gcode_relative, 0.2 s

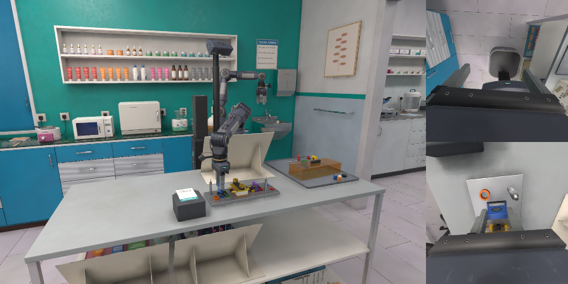R -227 -743 74, 0 0 -100, -7 100 0, 39. L 418 151 385, 0 0 -100, 0 -100 0, 110. Base. Camera -527 -1747 537, 25 94 -23, 97 -26 -1

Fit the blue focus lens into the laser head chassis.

T1 G91 G1 X-0.1 Y-0.6 Z-1.6 A0.0 B0.0 C0.0 S33.4
T2 G91 G1 X0.3 Y0.1 Z-0.1
